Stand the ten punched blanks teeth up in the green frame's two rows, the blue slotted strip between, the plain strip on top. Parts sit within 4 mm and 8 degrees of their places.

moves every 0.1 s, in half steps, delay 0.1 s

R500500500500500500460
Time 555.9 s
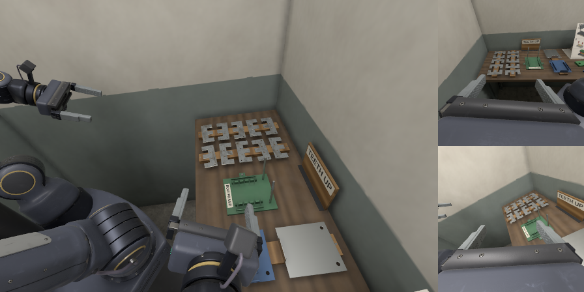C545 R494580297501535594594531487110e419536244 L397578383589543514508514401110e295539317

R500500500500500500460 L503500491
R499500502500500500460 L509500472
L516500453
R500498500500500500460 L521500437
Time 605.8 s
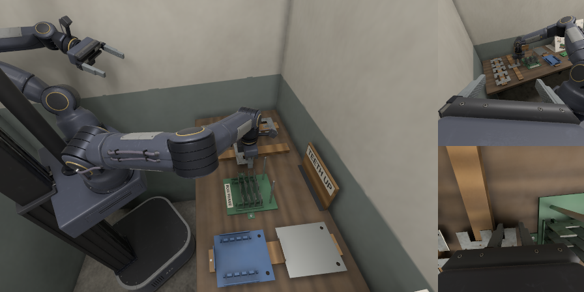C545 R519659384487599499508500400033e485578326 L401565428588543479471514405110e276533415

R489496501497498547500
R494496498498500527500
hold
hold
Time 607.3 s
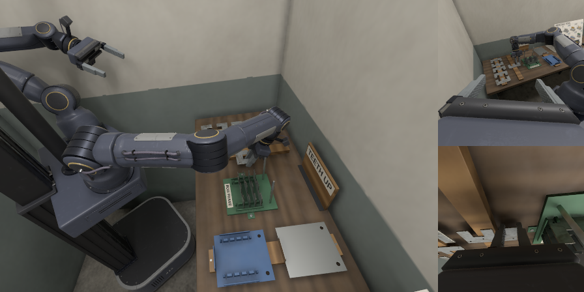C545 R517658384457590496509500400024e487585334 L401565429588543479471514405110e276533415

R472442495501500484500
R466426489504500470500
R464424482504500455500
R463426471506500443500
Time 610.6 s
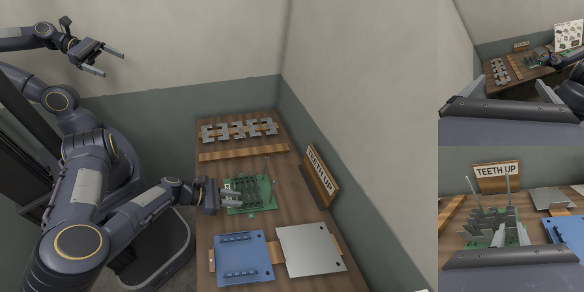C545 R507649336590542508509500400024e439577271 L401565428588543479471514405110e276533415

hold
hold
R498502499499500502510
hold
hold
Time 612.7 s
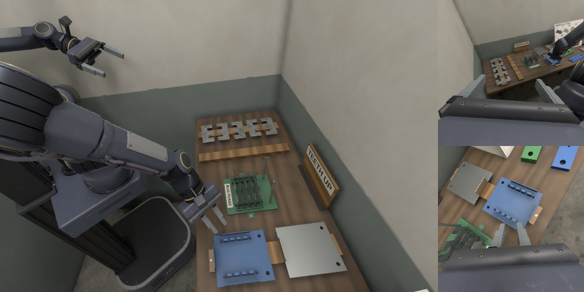C545 R489642306534586461415511449024e435526302 L401565429588543480471514405110e276533415

R474514426487582519500e545542477
R478512438487556513500e533536477
R483510456490530505500
R489506471495514503500
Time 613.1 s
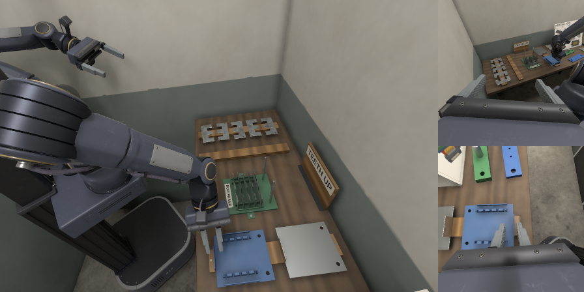C545 R485644293506584447400501490024e442533298 L401565428588543479471514405110e276533415

R494504485
hold
hold
hold
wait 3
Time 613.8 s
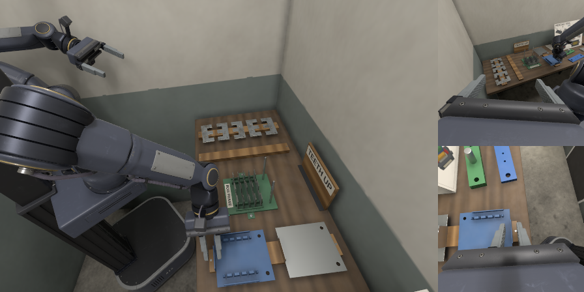C545 R485645292505584446400500491024e442534298 L401565428588543479471514405110e276533415

R499500502
hold
R499498502
R499498502
hold
R499506502
R499516502
R497524501
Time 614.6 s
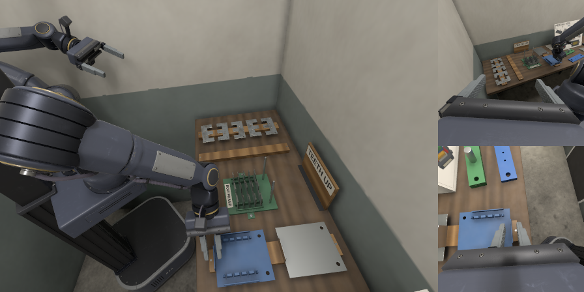C545 R485646292504584446400500492024e443535297 L401565428588543479471514405110e276533415

R500528500
R500530500
R500528500
R497524501
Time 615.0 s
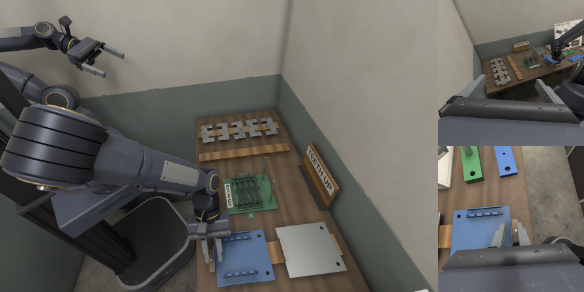C545 R485653292504584446400500492024e447540294 L401565428588543479471514405110e276533415

R497518501
R499510502
hold
hold
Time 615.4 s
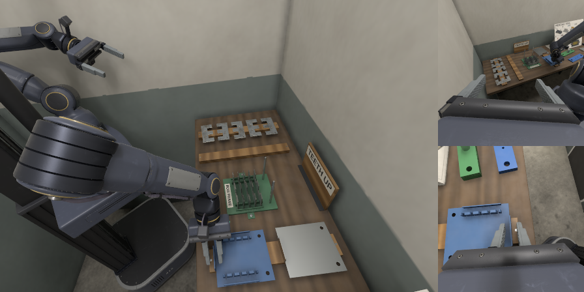C545 R485655292504584446400500492024e448542293 L401565428588543479471514405110e276533415

R497498501500500500476
hold
hold
hold
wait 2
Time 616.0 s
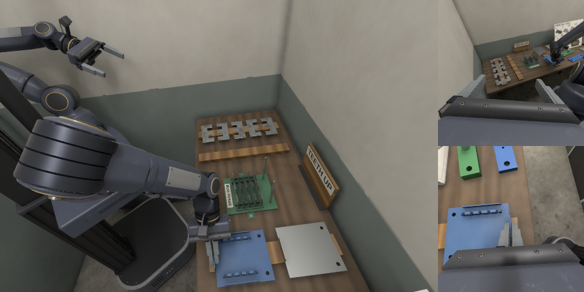C545 R485655292505584446400500492003e448542293 L401565428588543479471514405110e276533415

hold
R499494502
R501484504
R503466511e486478510
R506446521e479464518
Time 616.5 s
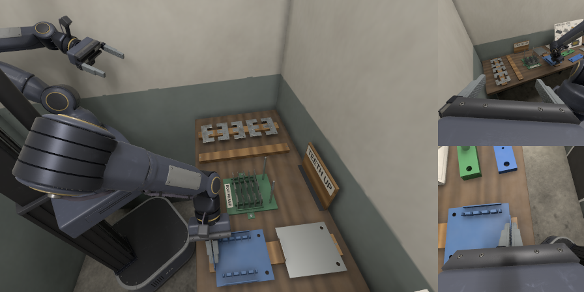C545 R485653293503584446400499492003e447541294 L401565428588543479471514405110e276533415

R507426536
R511412550
R513408563
R515410575499500496500
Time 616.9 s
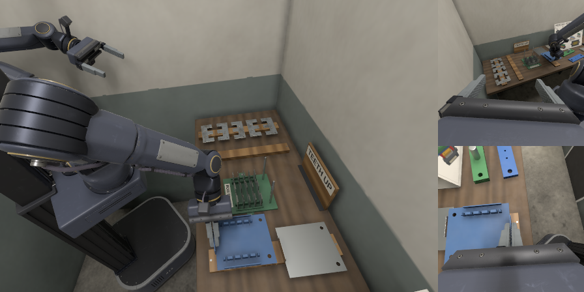C545 R487637302504584446400499491003e442530303 L401565428588543480471514405110e276533415

R519422584e495474534
R522432594e511492523
R524450600
R524466607
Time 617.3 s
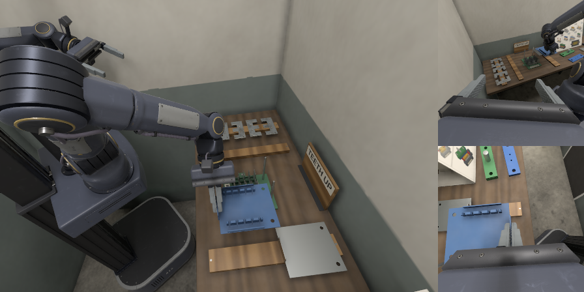C545 R490624318504584446400499491003e442526307 L401565428588543480471514405110e276533415

R521482602
R519494590
R516502573
R513506557e544534519
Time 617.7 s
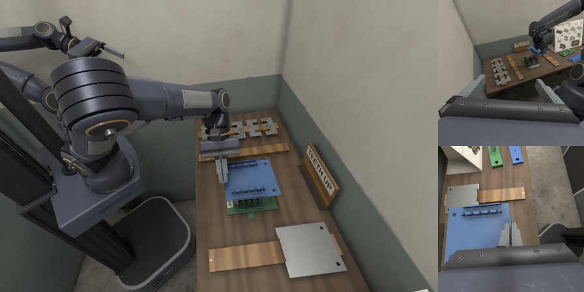C545 R495622339504584446400499491003e457534313 L401565428588543480471514405110e276533415

R508506540
R504504527
R502500513499500496500
hold
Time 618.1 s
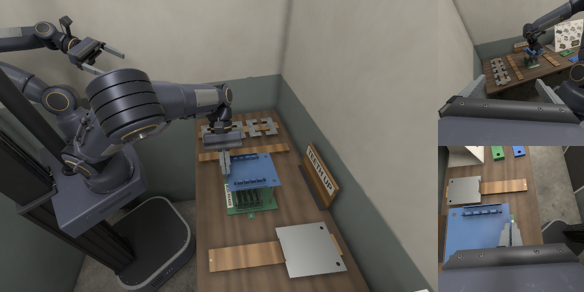C545 R496623345504584446400500491003e462538316 L401565428588543480471514405110e276533415

hold
R497496501501500496500
hold
hold
R497498501
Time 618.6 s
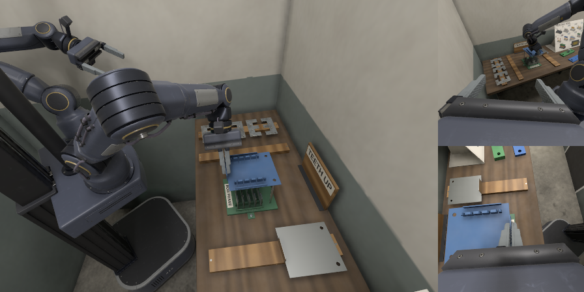C545 R496624346505584446400500491003e462538316 L401565428588543479471514405110e276533415

R497500501
R497504501
R499506502
R500508500
